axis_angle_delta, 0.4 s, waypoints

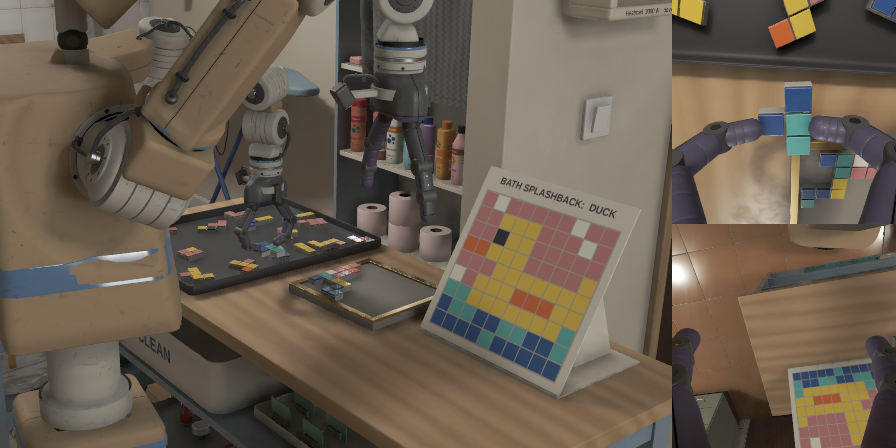R 336 -269 358, 0 0 -100, 0 100 0, 126, tips 0 -74 146, 0 74 147. L 413 341 72, -1 0 -100, 95 30 -1, 32, tips 0 26 130, 0 -23 131. Base. Camera -217 -1238 688, 42 85 -32, 90 -44 1

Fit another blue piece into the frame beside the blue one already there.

right position: 0.0 -0.1 0.0; rotation: 0.82 0.58 0.03 0.1; index: 0.0 0.0 0.0
left position: 5.3 -5.9 0.6; rotation: 0.01 -0.02 1.00 20.4; gripper: 1.8; thumb: 0.0 -0.5 -0.2; index: 0.0 0.9 -0.3
base: 0.0 0.0 0.0
